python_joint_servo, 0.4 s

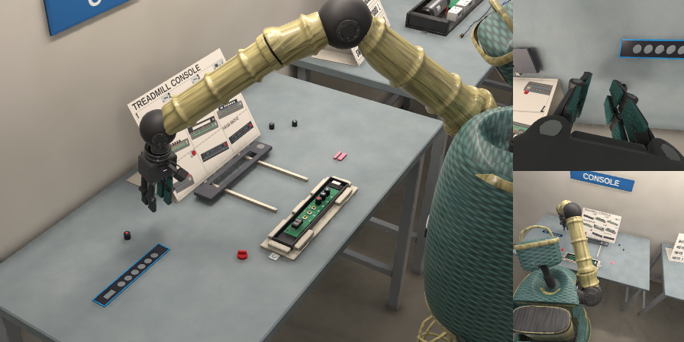R joints 135 -16 17 78 -14 -49 61, 861 80 114, 16 -11 -98, 48 88 -1, 34. Torso joints 567. Base. Camera 136 1309 1171, 29 -77 -57, -94 -35 0
arm.servo_j([2.351, -0.287, 0.297, 1.358, -0.239, -0.859, 1.058])
arm.gripper.move(0.034)
torso.move(0.567)
base.move(0.000, 0.000, 0.000)

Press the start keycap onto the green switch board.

arm.servo_j([2.143, -0.281, 0.377, 1.036, -0.420, -1.068, 1.419])
